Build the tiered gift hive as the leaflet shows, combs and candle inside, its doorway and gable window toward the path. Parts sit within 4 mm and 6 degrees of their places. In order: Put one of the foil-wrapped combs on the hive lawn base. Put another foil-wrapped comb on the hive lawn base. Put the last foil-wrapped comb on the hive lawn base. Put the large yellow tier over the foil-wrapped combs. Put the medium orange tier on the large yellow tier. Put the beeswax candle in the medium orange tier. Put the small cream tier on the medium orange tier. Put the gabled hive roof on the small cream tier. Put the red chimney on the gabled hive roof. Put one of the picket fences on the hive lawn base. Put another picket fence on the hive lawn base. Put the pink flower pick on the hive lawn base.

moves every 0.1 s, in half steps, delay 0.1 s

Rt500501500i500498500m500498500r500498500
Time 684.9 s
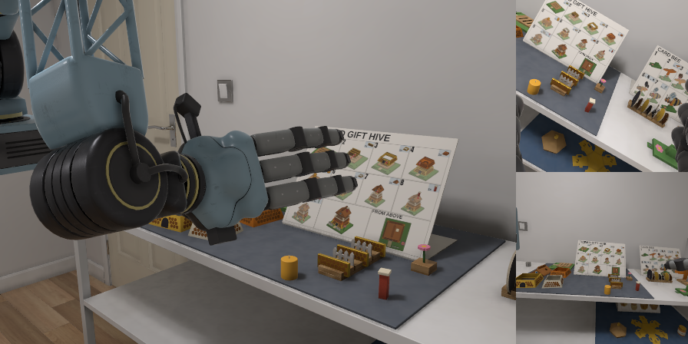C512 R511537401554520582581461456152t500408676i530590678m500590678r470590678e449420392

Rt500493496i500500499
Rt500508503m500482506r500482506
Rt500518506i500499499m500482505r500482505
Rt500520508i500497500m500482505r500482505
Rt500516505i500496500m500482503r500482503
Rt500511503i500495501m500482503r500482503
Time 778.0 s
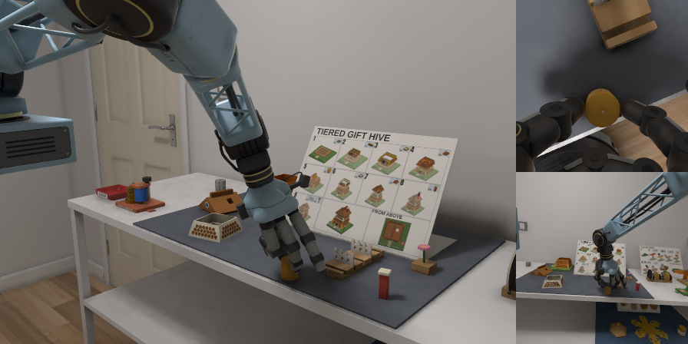C512 R519598485531595508535497406034t500470676i530591678m500527679r470475619e473475382

Rt500502500m500488498
Rt500503500m500488497
Rt500505499
Rt500508498
Rt500510497
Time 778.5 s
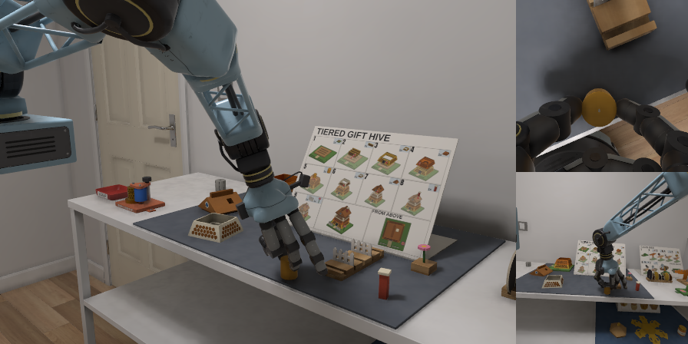C512 R519598485531595508535497406031t500469677i530591678m500523680r470475619e473475382

Rt500512496
R500498500
R497480501
R497458505
R492432518500496500500e492446507
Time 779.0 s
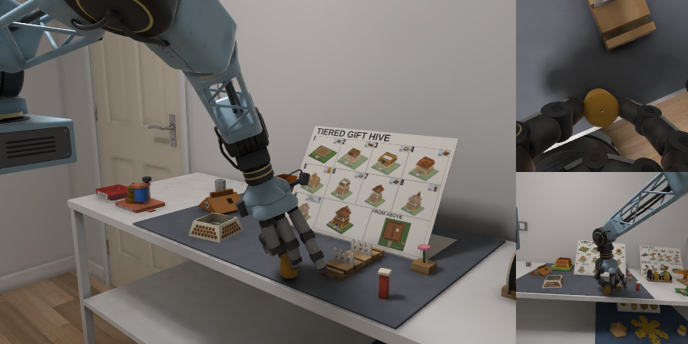C512 R519594486531595508535497406030t500472675i530591678m500525680r470475619e472471383

R485420537499490502500e497442516
R472428562499482502500e511450534
R463450584499478502500e529462553
R459470600499474502500e542480566
R457484603499474502500e549496571
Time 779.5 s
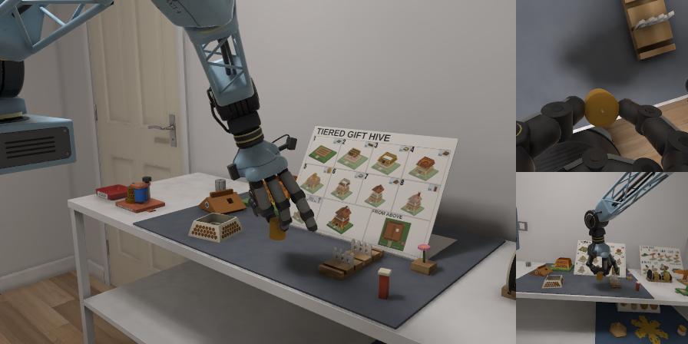C512 R512579502528595512549497413030t500472675i530591678m500525680r470475619e477460392

R459488604499472502500e550504574
R460490605499472502500e550506578
R462488606499472502500e547506583
R466488608501474503500e544504586
R468488608501474503500e541502589
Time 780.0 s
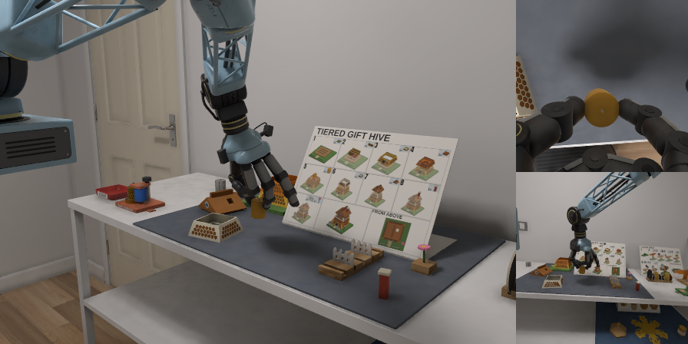C512 R503576527524596517567496425030t500472675i530591678m500525680r470475619e487461409

R471488610499472502500e540506591
R476488610499472502500e535508591
R482488611499474502500e532512594
R488488611499474502500
R493486611499472502500
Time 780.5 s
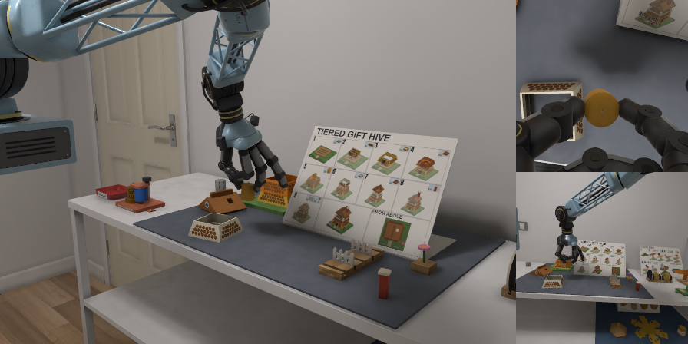C512 R496573555518596521582497443030t500472675i530591678m500525680r470475619e497462433

R502486611500472500500e519512588
R511486611500474500500e516520589
R520486610500474500500e514524585
R529484608500472500500e510524584
R543484603500472500500e508528578
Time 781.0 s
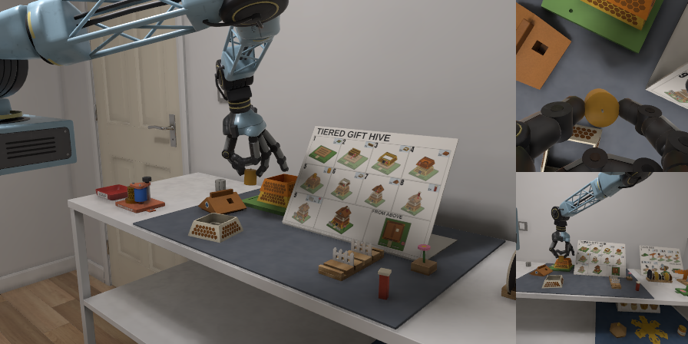C512 R500570587511597523594497467030t500472675i530591678m500525680r470475619e502467461

R554486598500474500500e505530575
R562488595500474500500e503536574
R566486592500474500500
R568490591500474500500
R568500586500476500500
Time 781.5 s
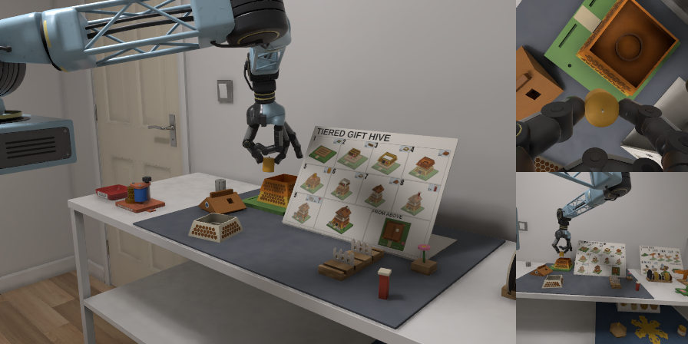C512 R513567609504597523599498488030t500472675i530591678m500525680r470475619e503474478

R558526575501482498500
R546550558501488498500
R526560534501494498500
R514550513502498496500
R504528500502500496500
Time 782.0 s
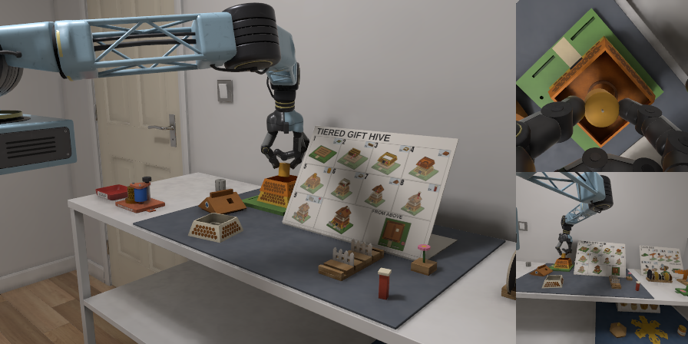C512 R525576624500597523600499502030t500472675i530591678m500525681r470475619e501486496

R501508498
hold
hold
R499504497502508492500
R497510497502516486500
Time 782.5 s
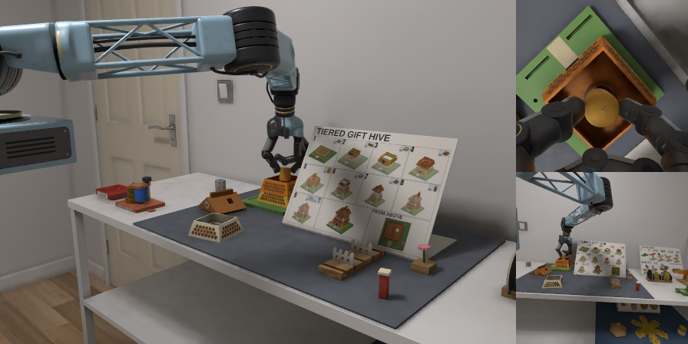C512 R525579624504597524600496500030t500472675i530591678m500525681r470475619e501487496

R496512498501514487500
R498508499
R500510500
R500510500
R499508502
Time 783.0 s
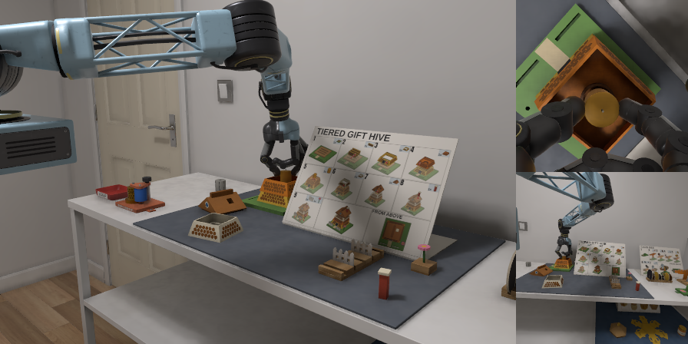C512 R525582623511597524599491493030t500472675i530591678m500525681r470475619e501486496

R498506504
R499506502
R501506498504500500500
R503508495509500500500
R502506492511500501500e510520465
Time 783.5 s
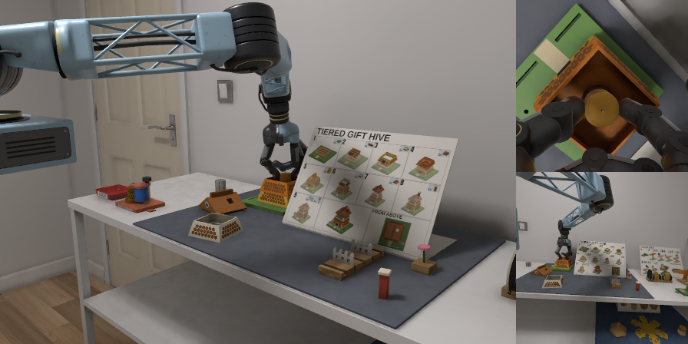C512 R525584624511596527599491493030t500472675i530591678m500525681r470475619e501487495

R500504496508500502500e506514477
R498502499e502504490
Re501502498
hold
hold
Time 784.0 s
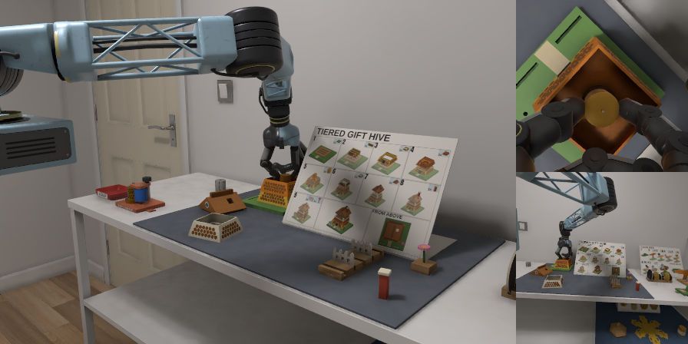C512 R525584623510595530599492493030t500472675i530591678m500525681r470475619e502489492

hold
Rt500490500m500510500
Rt500483500
Rt500483499
Rt500490500m500508499
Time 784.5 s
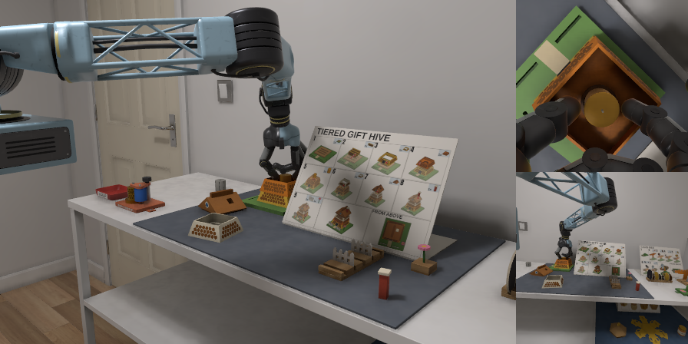C512 R525584623510595530599492493050t500460675i530591678m500534681r470475619e502489492

Rt500501501m500502499
Rt500507501m500500499
Rt500508501m500498499
Rt500505500
Rt500502500m500499499
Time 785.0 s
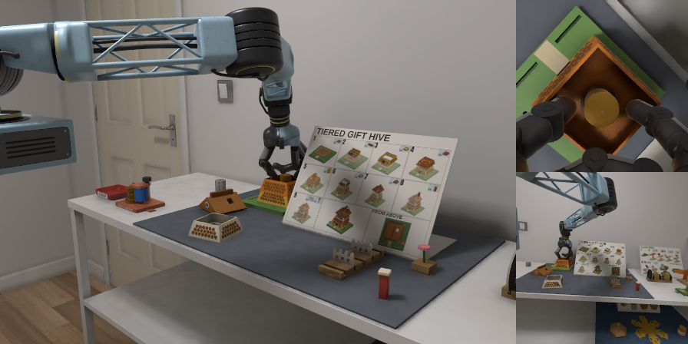C512 R525584623510595530599492493047t500464676i530591678m500534679r470475619e502489492

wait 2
R500480500t500499500
R496462494
R478456470
R458468443
R445484424
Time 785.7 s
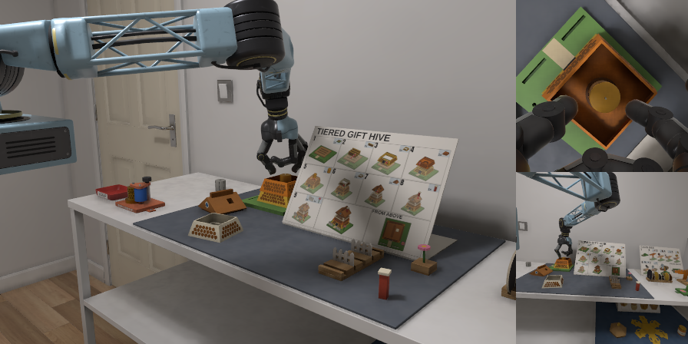C512 R522578619510595530599491493048t500463676i530591678m500534678r470475619e502485489

R437498416500500500500e507472422
R434506413501506503500e505478417
R434508413501514503500e502478424
R435508411503520503500e499476427
R435510413503522503500e497480430
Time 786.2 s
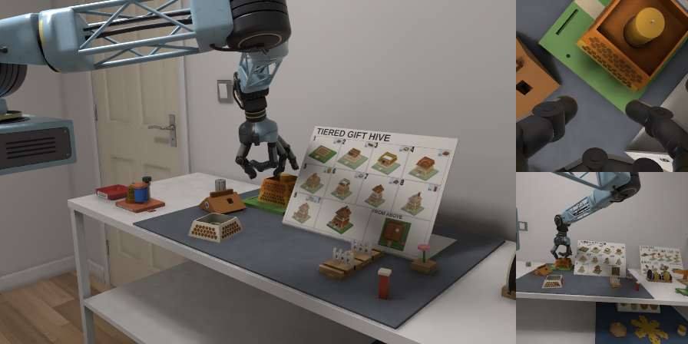C512 R505577596513594531598492484048t500463676i530591678m500534678r470475619e504475465

R435510411502524505500e496486432
R435510413502524505500e495488434
R435510413503524503500e493490433
R434510413504524502500e492498435
R434510413503524503500e492506435
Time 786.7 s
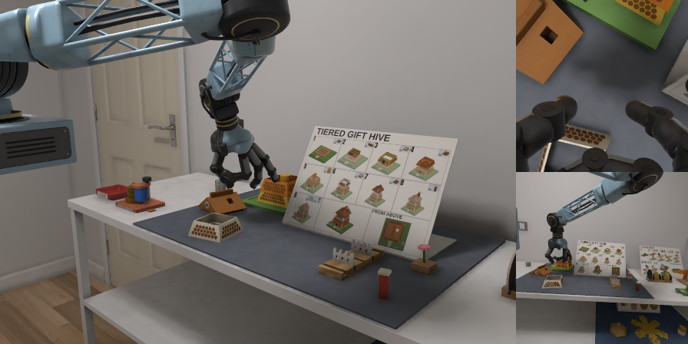C512 R488580573518593531593495463048t500463676i530591678m500534678r470475619e502473447

R435514415503524503500e493514439
R443528423504522502500e495528449
R450540435504520502500e498542457
R468546459e501542478
R484542482499506502500e504540491
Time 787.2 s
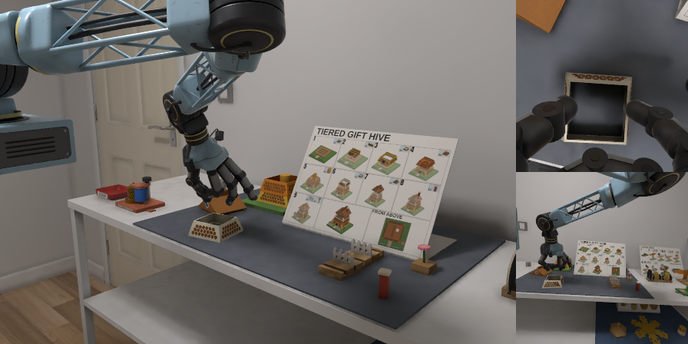C512 R475587556521593531585498447048t500463676i530591678m500534678r470475619e501481435

R497526497e504520502
hold
hold
hold
Rt500486500i500502498m500512500
Rt500473500m500517501
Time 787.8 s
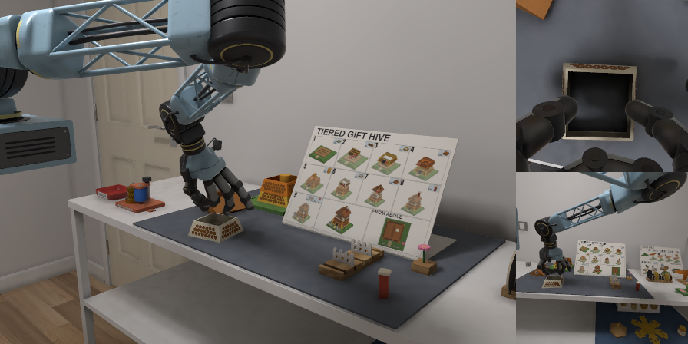C512 R474590555521593531584498446048t500463676i530591678m500535678r470475619e501483435

Rt500473500i500501498m500517501
Rt500480500i500497500m500517501
Ri500495501m500515499
Ri500494501m500512498
Ri500494501
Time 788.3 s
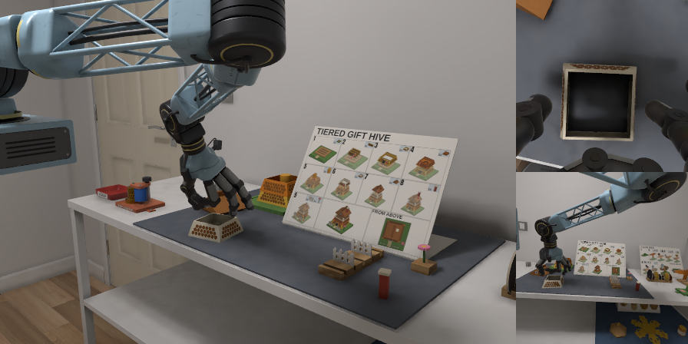C512 R474590555521593531584498446098t500436676i530589677m500557680r470475619e501483435

Ri500495500
Ri500495501
Ri500494500
Ri500494500
Ri500495500
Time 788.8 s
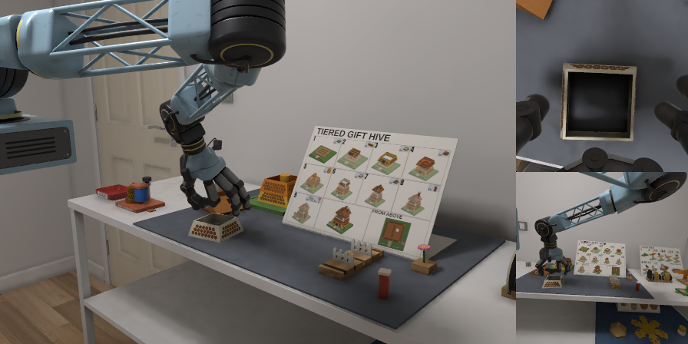C512 R474590555521593531584498446107t500434676i530578678m500564678r470475619e501483435

R500502500t500498499i500497500
R498518499i500498500
R498534499
R498540499t500499500
R498536499e502534505
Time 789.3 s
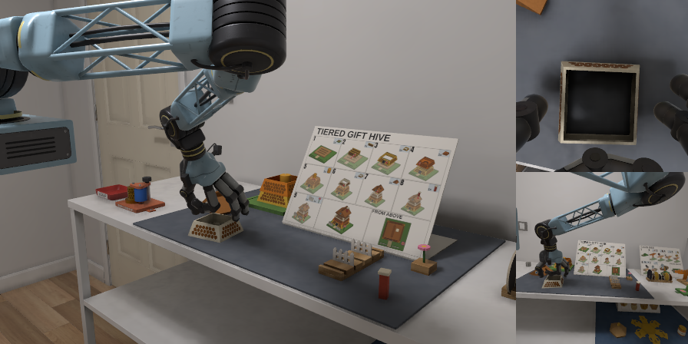C512 R474596555521593530584498447109t500432676i530575678m500564678r470475619e502487436

R498524499e502522501
Re500512500
hold
hold
Rt500511500m500492500
hold
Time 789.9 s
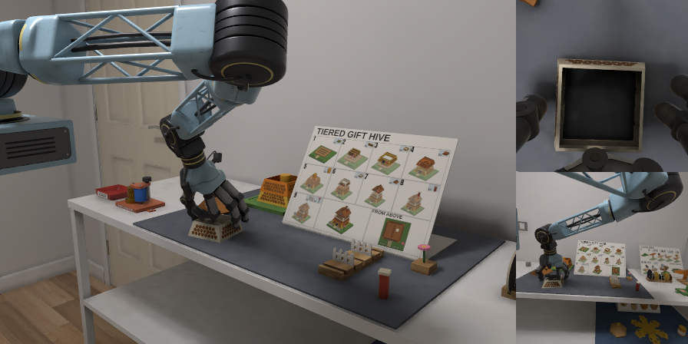C512 R474599555521593530584498446109t500432676i530575678m500564678r470475619e502490436

Rt500511500m500492500
Rt500507500m500492500
Rm500492500
Rm500493500
Rt500503500m500493500
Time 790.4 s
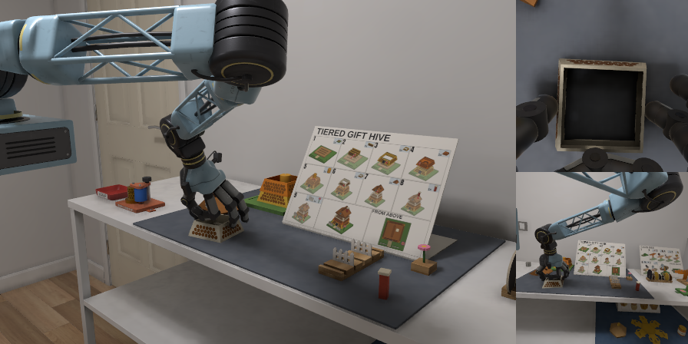C512 R474599555521593530584498446087t500444676i530575678m500553678r470475619e502490436

Rt500504500m500492500
Rt500506500
Rt500507500
Rt500509500
hold
R500496500
R500482500
R499460502
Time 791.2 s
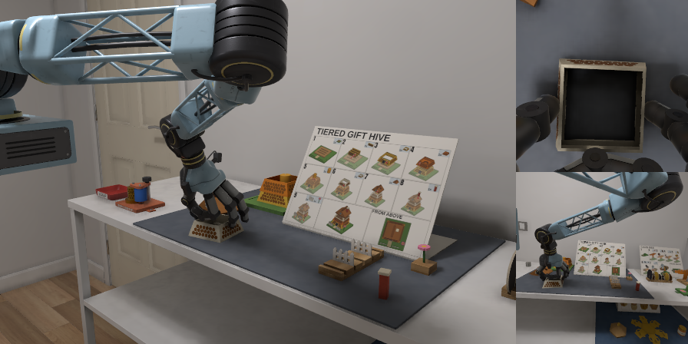C512 R474598555521593530584498446083t500446676i530575678m500552678r470475619e502489436

R504434506500502500500e495448502
R509416515e493436506
R520410529500504500500e493434515
R530414545500506500500e496440529
R541428563500508500500e500454544
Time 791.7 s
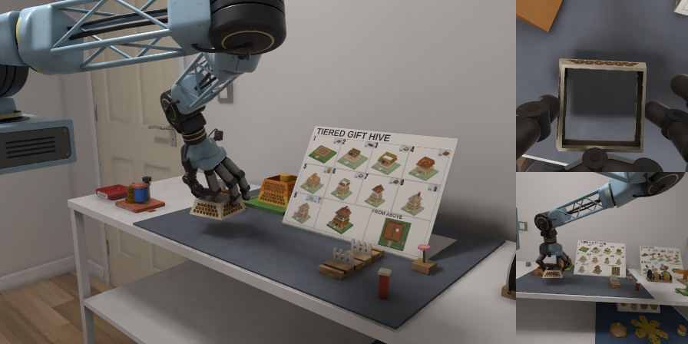C512 R476582558522593530583498445083t500446676i530575678m500553678r470475619e501477437

R549446575500508500500e504470559
R554466584500506500500e507488565
R559480587500506500500e508498568
R559490587500506500500e509510572
R561492587501508498500e508512570
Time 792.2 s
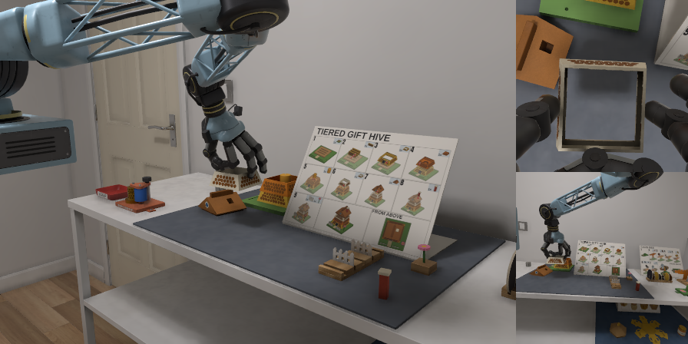C512 R489570577523593528580498440083t500446676i530575678m500553678r470475619e502470451

R561494587501508498500e505514575
R561494587501508498500e503512570
R564494587501506498500e501516569
R565496585501506498500e499518570
R568494582501508498500e497518569
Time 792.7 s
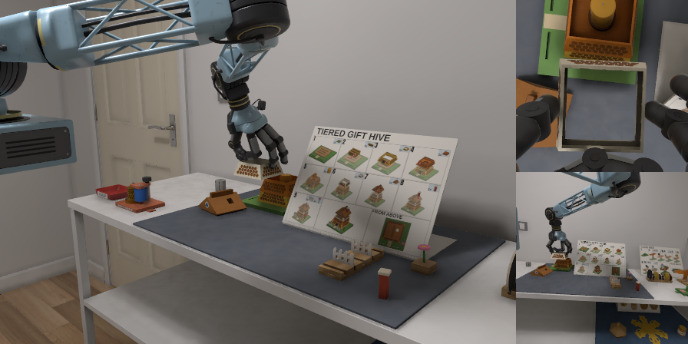C512 R506568601525593526576498435083t500446676i530575678m500553678r470475619e503475474

R568494582503508499500
R566498577503506497500
R560508570502504496500
R544518549
R525524527
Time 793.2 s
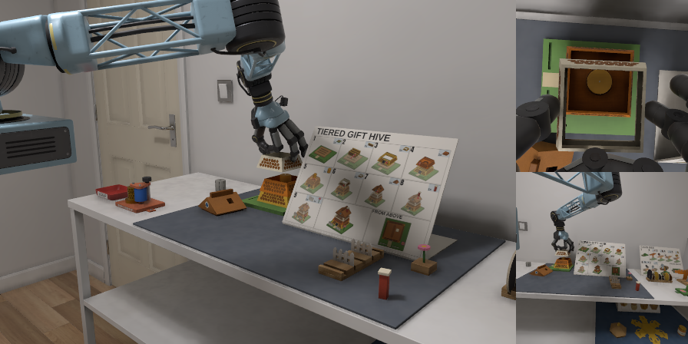C512 R521568619526593525572498431083t500446676i530575678m500553678r470475619e502478489

R510518507
hold
hold
hold
R499506502e501512503
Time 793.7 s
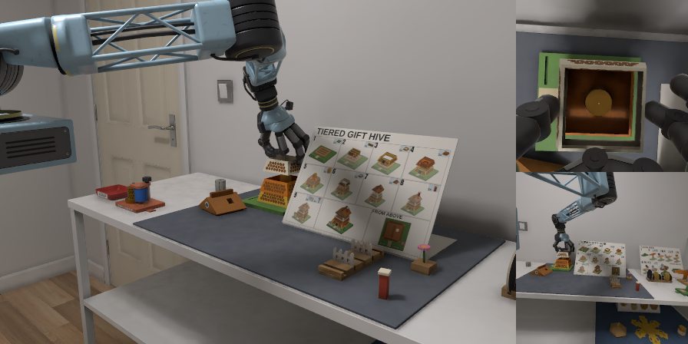C512 R525571623527593525572498431083t500446676i530575678m500553678r470475619e501481493

R497512503500502500500
R497516503
R497514501500500500500
R498518499
R500524500
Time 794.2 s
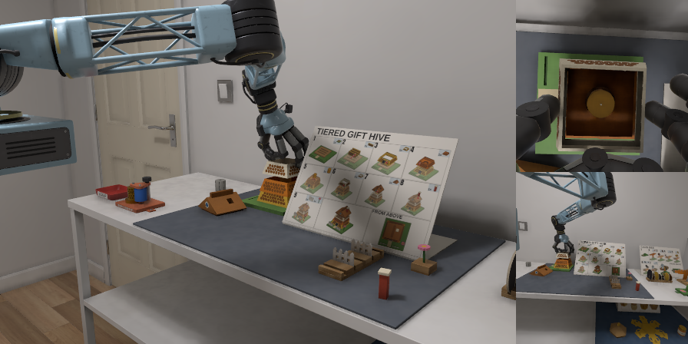C512 R524574623528593525571498430083t500446676i530575678m500553678r470475619e501483493

R500522500
R498518499
R498512499
R500508500
R500504500
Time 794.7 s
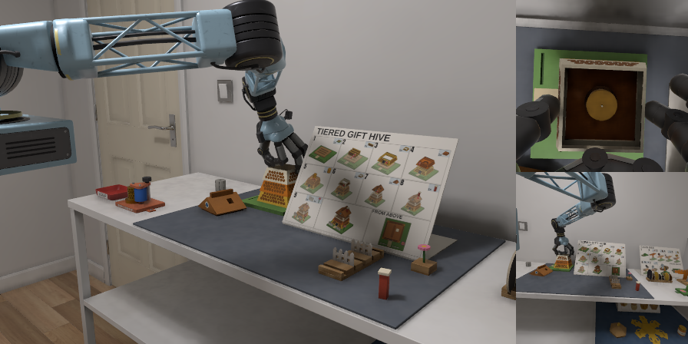C512 R524579623527593525572498430083t500446676i530575678m500553678r470475619e501485494

R500502500
R500502500
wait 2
Rt500490500i500501501m500508500
Rt500489499
Rt500489499m500508500
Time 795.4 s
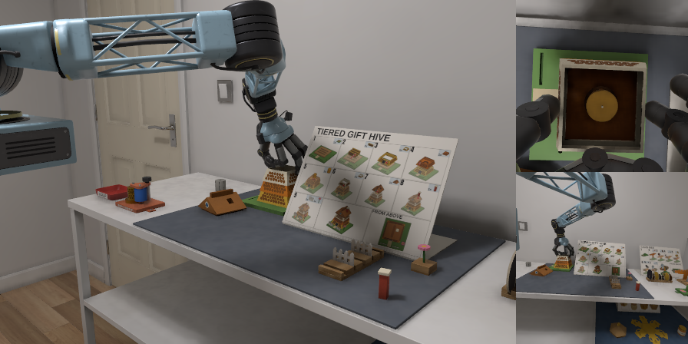C512 R524579623528593525572498430085t500446676i530575678m500553678r470475619e501486494

Rt500489498i500502500m500508499
Rt500493500i500503500m500508500
hold
Ri500503500m500505500
Rt500498501i500503500m500504500
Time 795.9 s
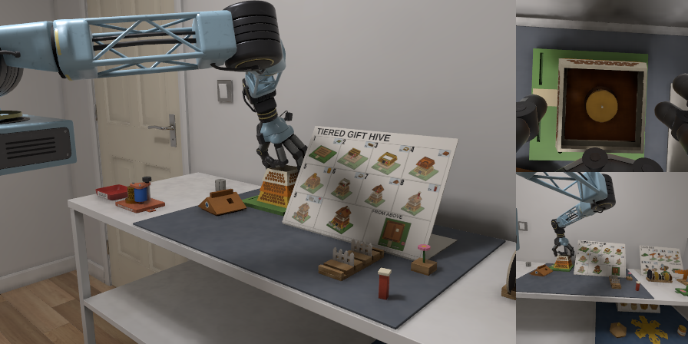C512 R524580623528593525572498430114t500431675i530580679m500568678r470475619e501486494

Rt500497501i500503500m500504500
Ri500503499m500504500
Rt500496500i500503499m500503500
Rt500496500
R498496499t500496500i500502500
R498480499t500496500
R496460494500496500500t500496500
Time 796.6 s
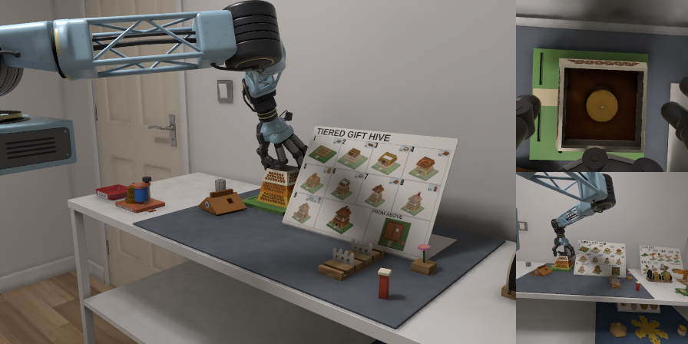C512 R524579623528593525572498430124t500425676i530584678m500572678r470475619e501486494

R486454478499486502500
R474460461497474501500e509478447
R468474450497466501500e511490437
R465488451498462504500
R465500451498460504500
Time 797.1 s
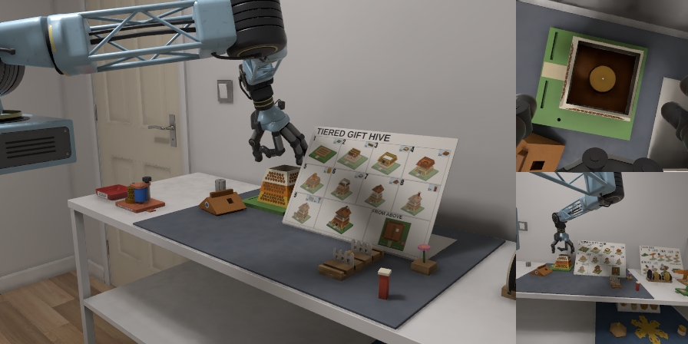C512 R518570615522593529584497445127t500421676i530585678m500572678r470475619e503480485

R465504451497460503500
R462506454497460503500
R459506459497460503500
R453508468497462503500e504518462
R450506475497462503500e503516475
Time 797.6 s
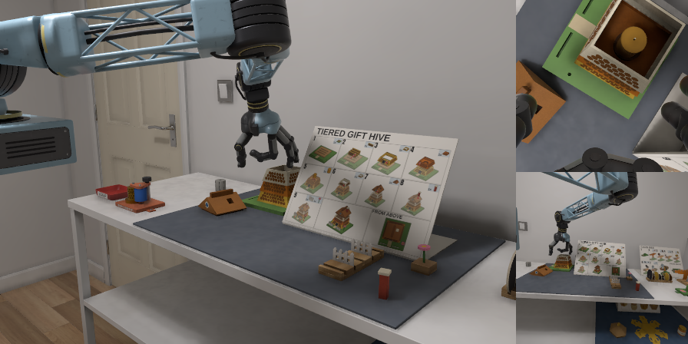C512 R507571603509594533598497481128t500421676i530585678m500572678r470475619e504481468

R445508486497460503500e502516486
R443506494497460501500
R441508504497462503500
R444506512496462500500
R443506518496460500500
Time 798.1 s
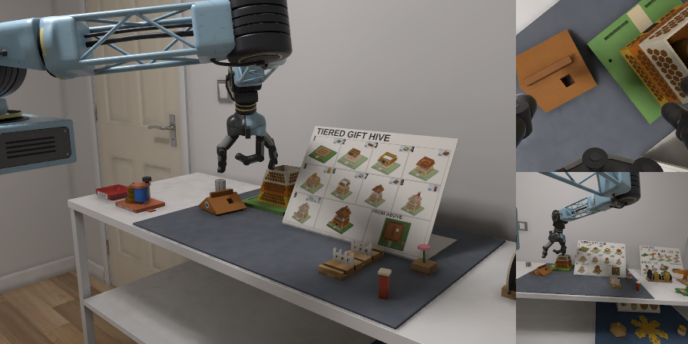C512 R494572602498595531599498512128t500421676i530585678m500572678r470475619e505483467

R444506521496460500500
R448512522497462501500
R450518523497462501500e499524537
R453530520497462501500e499536537
R459538518498464499500
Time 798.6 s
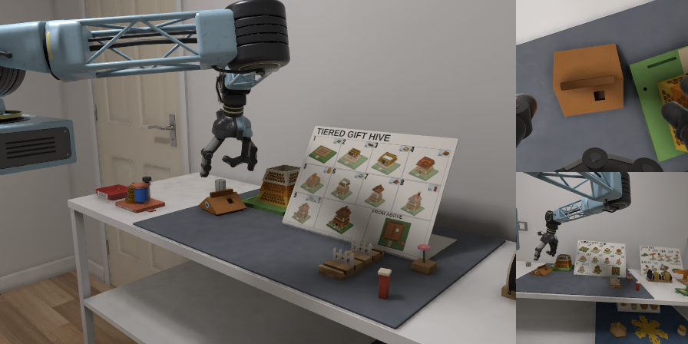C512 R480576607488596526589498546128t500421676i530585678m500572678r470475619e504487476

R472544513498476499500
R486542507498488499500
R496528500500496500500
hold
R500500500
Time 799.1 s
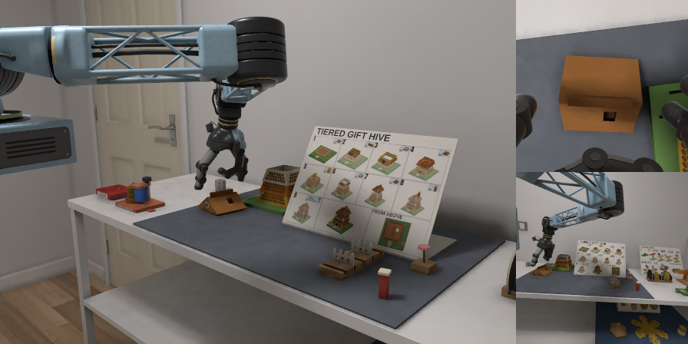C512 R475585609485596523581499559128t500421676i530585678m500572678r470475619e504494482

hold
R500502500
R502514501
R502530501
R502546501
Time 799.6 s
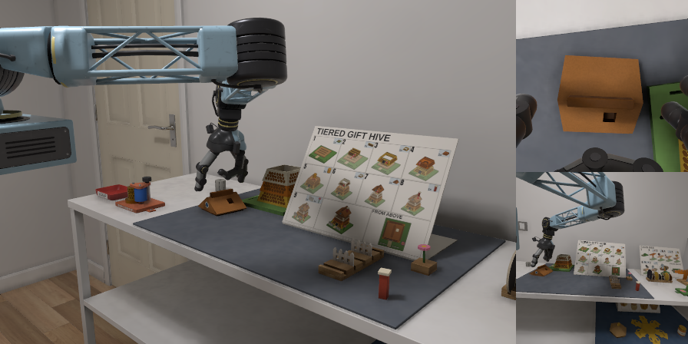C512 R475587610485596523581498559128t500421676i530585678m500572678r470475619e504494482

R500552500498502499500
R498548499e498532504
R500536500e498528504
R501520498e499516502
Re500504500
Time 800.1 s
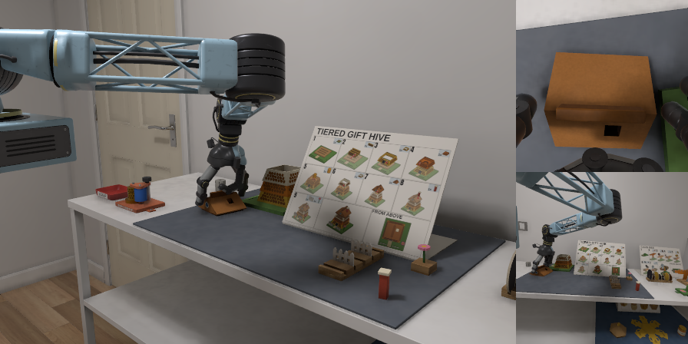C512 R475598610485596522581499558128t500421676i530585678m500572678r470475619e504502484

hold
hold
Rt500507501m500493501
Rm500492501
Rt500507500m500492501
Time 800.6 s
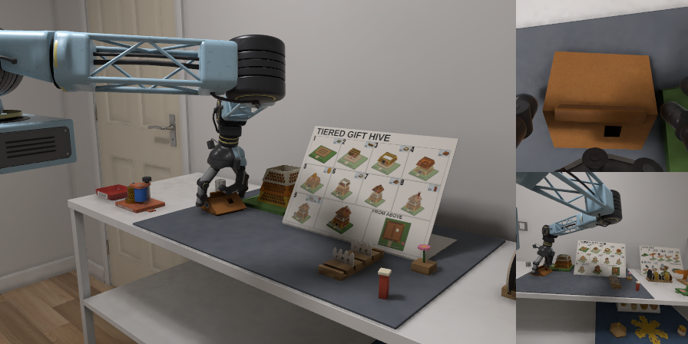C512 R475598610485596523581499558119t500425677i530585678m500568679r470475619e504502484

Rt500506500m500492501
Rt500506499m500492500
Rt500506499
Rm500495500
Rt500505499m500493500
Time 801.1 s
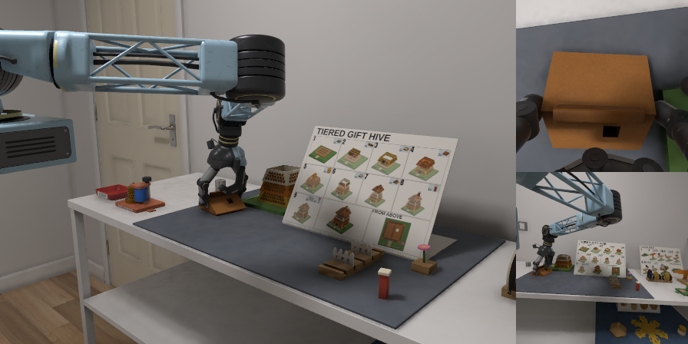C512 R475598610486596523581499558105t500432676i530585678m500560679r470475619e504502484

Rt500506500m500492500
hold
Rt500506501
Rt500505502m500492500
R500498500
R500480500
R502460501500504500500
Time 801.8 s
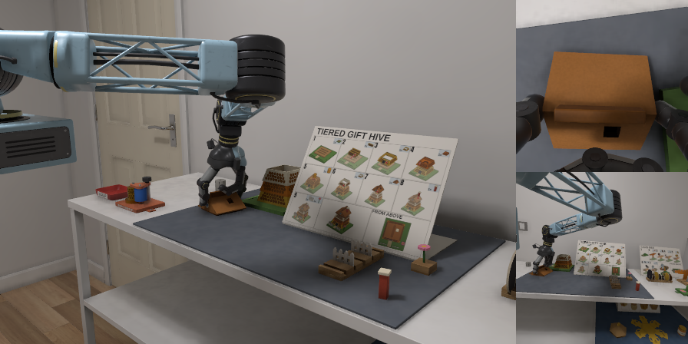C512 R475598610485596523581499558103t500433676i530585678m500560679r470475619e504501484

R504440500500516500500
R506430501500528500500
R510428502500536500500
R515436505499538502500
R521442507499538502500
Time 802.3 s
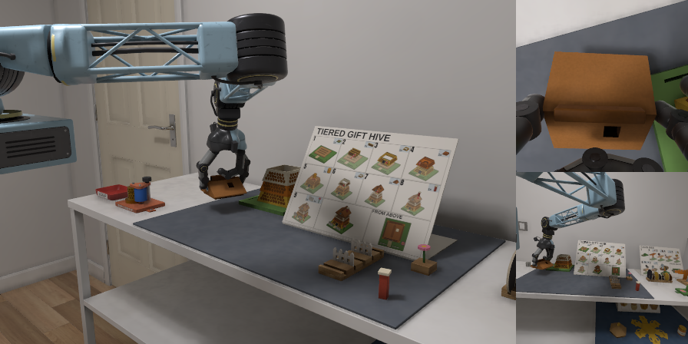C512 R477582610491596525592498540103t500433677i530585678m500560679r470475619e504489482

R529444509500538500500e498464495
R533448509500538500500
R539452511500538500500
R546458515500538500500
R551464514498538499500
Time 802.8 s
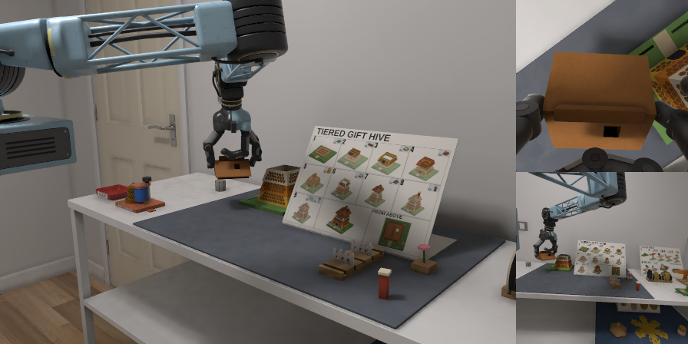C512 R486569613499596527600499507103t500433677i530585678m500560679r470475619e503479482

R554472516498538499500
R556476517501538498500
R556482517501538498500e495486515
R559484516501538498500e495492520
R560488519500538500500
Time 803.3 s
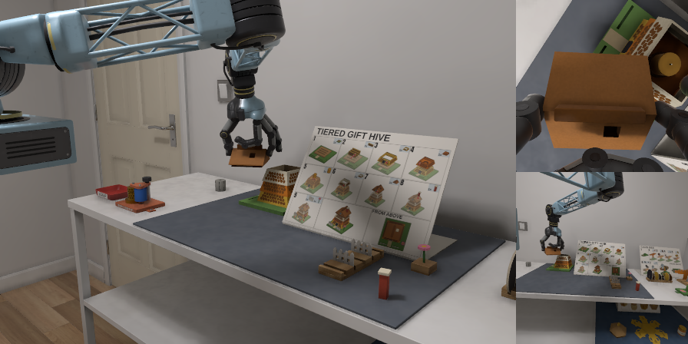C512 R499563616507596525597499476103t500434677i530585678m500560679r470475619e502475485

R560490519500538500500
R561490517499538497500
R561492517499538497500
R561498519501538498500
R562508518501536498500
